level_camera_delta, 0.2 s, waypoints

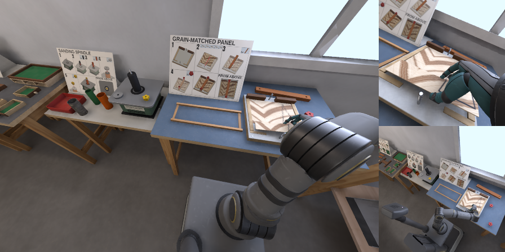R 433 454 327, -41 90 12, 20 -4 98, 26, tips 13 13 104, 13 66 105, 5 38 53. Base. Camera 1371, 0 80 60, 100 0 0

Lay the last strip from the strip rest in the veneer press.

R502510499500500500485t501517497i501483497m500500500
